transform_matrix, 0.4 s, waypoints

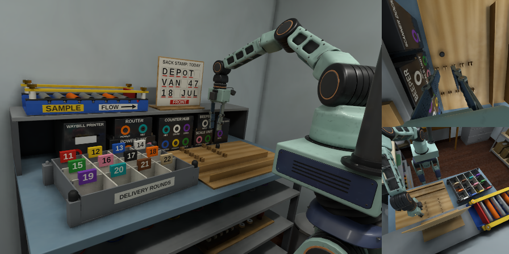R 638 -161 915, 0 1 -100, -100 -8 0, 37. Base. Camera -208 680 1171, 76 -61 -23, -61 -79 9
matrix: 0.075 -0.997 -0.001 0.638 -0.997 -0.075 0.005 -0.161 -0.006 0.000 -1.000 0.915; gripper: 0.037
base: 0.000 0.000 0.000

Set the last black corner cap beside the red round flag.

matrix: 0.074 -0.997 0.001 0.639 -0.997 -0.074 -0.002 -0.199 0.002 -0.001 -1.000 0.864
